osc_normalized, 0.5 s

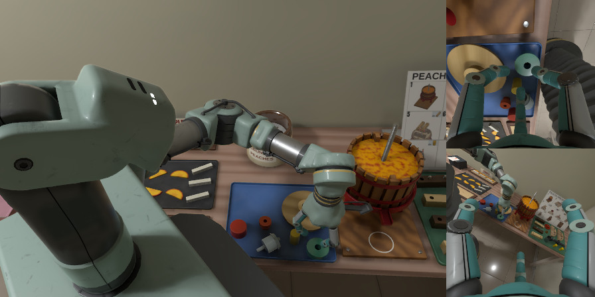R 341 -319 1214, 47 82 -33, 84 -52 -11, 142, tips 0 -82 147, 71 41 147, -71 41 147. L 461 39 850, 0 2 -100, -25 -97 -2, 43, tips 0 30 147, 26 -15 147, -25 -14 146. Base. Camera 38 -217 1606, 39 60 -70, 79 -60 -7

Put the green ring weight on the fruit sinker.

[0.000, 0.000, 0.000, 0.000, 0.000, 0.000, -1.00, 0.000, 0.000, 0.000, 0.000, 0.000, 0.000, 0.000, 0.000, 0.000, -0.022, -0.039, -0.018, 0.001, 0.000, 0.010, 0.40, 0.000, 0.000, 0.000, 0.000, 0.000, 0.000, 0.000, 0.000, 0.000, 0.000, 0.000, 0.000]
